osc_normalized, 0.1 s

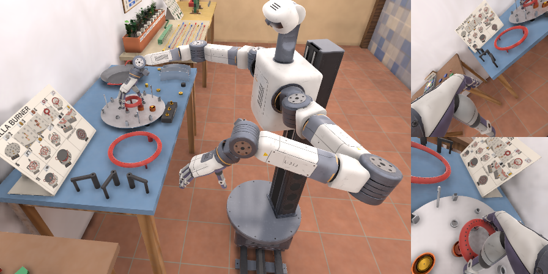R 714 -350 68, -9 6 -99, 87 50 -5, 96, tips 15 -12 123, 20 104 124, 4 96 126, -12 95 122, -27 97 106. L 421 410 222, 0 0 -100, -94 34 0, 96, tips 15 12 123, 21 -106 124, 4 -106 125, -13 -107 122, -28 -104 102. Base. Camera 489 931 819, -11 -77 -63, -99 14 -1

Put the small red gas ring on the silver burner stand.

[-0.003, 0.000, -0.013, 0.000, 0.000, 0.000, -0.72, 0.000, 0.000, 0.000, 0.000, 0.000, 0.000, 0.000, 0.000, 0.000, 0.000, 0.000, 0.000, 0.000, 0.000, 0.000, 0.000, 0.000, 0.000, 0.000, 0.000, 0.000, -1.00, 0.000, 0.000, 0.000, 0.000, 0.000, 0.000, 0.000, 0.000, 0.000, 0.000, 0.000, 0.000, 0.000, 0.000, 0.000, 0.000, 0.000, 0.000]
